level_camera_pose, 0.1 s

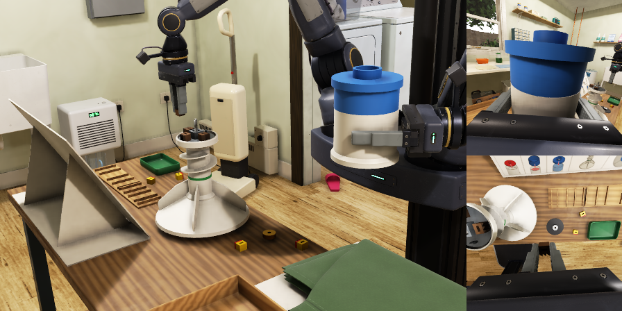R -158 361 1399, 1 100 -1, -59 1 81, 19. L 188 266 852, -99 0 17, 17 0 99, 98. Base. Camera 1356, -2 34 94, 100 5 0
R460590600501600499441501581019 L547566463401500517517500599098 B500500500

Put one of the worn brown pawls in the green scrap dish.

R455598613500600500442500582000 L547566463401500517517500599088
